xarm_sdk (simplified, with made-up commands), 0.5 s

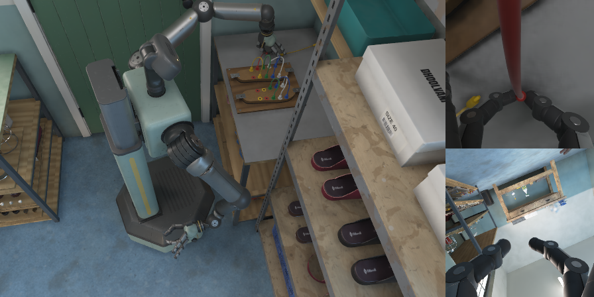R -78 -311 412, -99 9 -7, -11 -95 30, 22, tips 0 -21 145, 23 103 129, 0 19 147, -23 103 129. L 730 279 804, 21 7 -98, -64 77 -8, 6, tips 0 14 144, 23 -90 140, 0 -10 146, -23 -89 139. Base. Camera -141 -899 2089, 26 47 -84, 90 -42 4
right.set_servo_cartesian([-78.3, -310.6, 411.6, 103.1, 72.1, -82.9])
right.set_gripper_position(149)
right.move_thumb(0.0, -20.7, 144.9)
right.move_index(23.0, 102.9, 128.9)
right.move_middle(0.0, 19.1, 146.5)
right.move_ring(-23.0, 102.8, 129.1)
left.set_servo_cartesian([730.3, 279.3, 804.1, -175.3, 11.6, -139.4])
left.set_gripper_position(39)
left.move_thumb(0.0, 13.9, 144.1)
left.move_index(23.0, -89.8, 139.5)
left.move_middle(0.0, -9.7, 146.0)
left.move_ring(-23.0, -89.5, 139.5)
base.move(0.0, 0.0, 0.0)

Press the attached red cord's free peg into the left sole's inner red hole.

right.set_servo_cartesian([-78.2, -310.6, 411.7, 103.3, 72.0, -82.7])
right.move_thumb(0.0, -20.8, 144.8)
right.move_index(23.0, 102.9, 129.0)
right.move_middle(0.0, 19.2, 146.5)
right.move_ring(-23.0, 102.8, 129.2)
left.set_servo_cartesian([742.0, 243.5, 866.3, -175.0, 12.8, -148.5])
left.set_gripper_position(0)
left.move_thumb(0.0, -11.4, 130.3)
left.move_index(23.0, -83.8, 142.5)
left.move_middle(0.0, 28.3, 119.9)
left.move_ring(-23.0, -83.4, 143.0)
base.move(0.0, -0.1, 0.0)
